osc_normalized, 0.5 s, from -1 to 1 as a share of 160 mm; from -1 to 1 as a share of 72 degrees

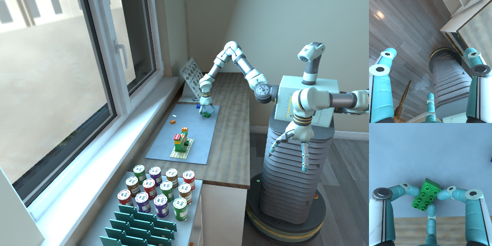R -44 -617 19, 0 0 -100, -95 32 0, 32, tips 0 -30 133, 17 13 130, -16 13 130. L 510 -16 240, 0 0 -100, 0 -100 0, 142, tips 0 82 147, 71 -41 147, -71 -41 147. Base. Camera 1325 -52 841, -75 -41 -51, -44 89 -7

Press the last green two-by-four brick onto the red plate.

[0.429, 0.029, 0.430, 0.002, 0.001, -0.123, 0.76, 0.000, 0.000, 0.000, 0.000, 0.000, 0.000, 0.000, 0.000, 0.000, 0.000, 0.000, 0.000, 0.000, 0.000, 0.000, -1.00, 0.000, 0.000, 0.000, 0.000, 0.000, 0.000, 0.000, 0.000, 0.000, 0.000, 0.000, 0.000]
